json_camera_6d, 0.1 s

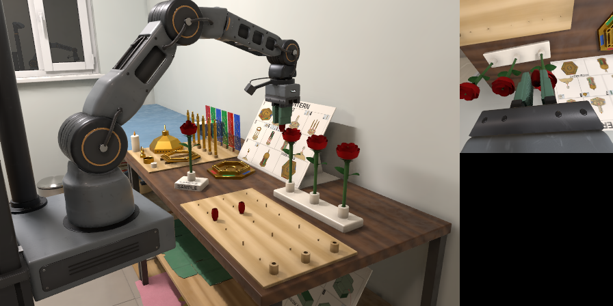R 151 -98 1082, 3 96 28, -51 -23 83, 16. Base. Camera 476, -2 -96 -28
{"arm": {"position": [0.151, -0.098, 1.082], "rotation": [-0.857, 0.168, -0.487, -0.514, -0.230, 0.826], "gripper": 0.016}, "base": [0.000, 0.000, 0.000]}

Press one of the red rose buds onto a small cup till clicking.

{"arm": {"position": [0.178, -0.113, 1.106], "rotation": [-0.857, 0.168, -0.487, -0.514, -0.230, 0.826], "gripper": 0.000}, "base": [0.000, 0.000, 0.000]}
